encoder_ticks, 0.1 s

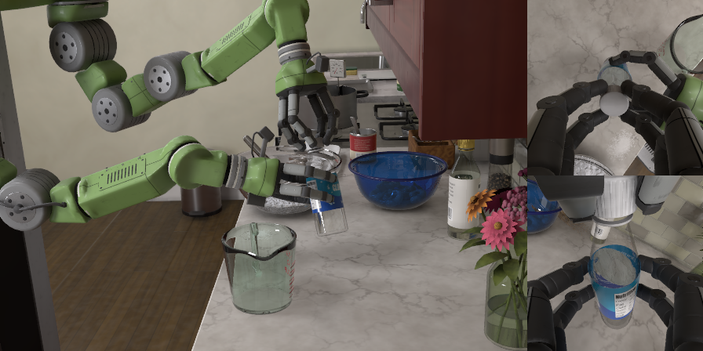R joints -13 -17 70 57 31 -44 58, 694 -2 139, 86 42 -29, 50 -77 39, 41, tips 18 -29 146, 18 28 146, -18 29 146, -18 -30 146. L joints -11 35 69 19 147 129 -161, 669 26 222, 27 -29 -92, -66 -75 5, 13, tips 18 13 147, 18 -16 147, -18 -14 147, -18 14 147. Torso joints 709. Camera 1004 -1133 542, -34 89 -30, 94 34 -5
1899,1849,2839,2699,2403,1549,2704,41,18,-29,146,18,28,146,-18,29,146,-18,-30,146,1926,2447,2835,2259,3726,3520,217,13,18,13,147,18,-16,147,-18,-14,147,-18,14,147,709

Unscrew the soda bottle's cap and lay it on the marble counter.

1899,1848,2840,2700,2403,1548,2704,26,18,-16,142,18,8,140,-18,9,140,-18,-9,139,1926,2446,2836,2259,3726,3520,217,13,18,14,146,18,-16,146,-18,-9,147,-18,9,147,709
